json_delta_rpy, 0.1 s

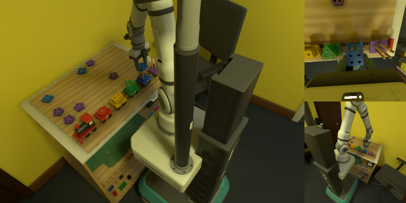R 394 -163 909, 0 0 -100, 1 -100 0, 49. Base. Camera -268 459 1620, 47 -48 -74, -77 -63 -9

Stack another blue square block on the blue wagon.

{"arm": {"position": {"x": 0.1, "y": 0.0, "z": -4.0}, "grip": 0.36}}
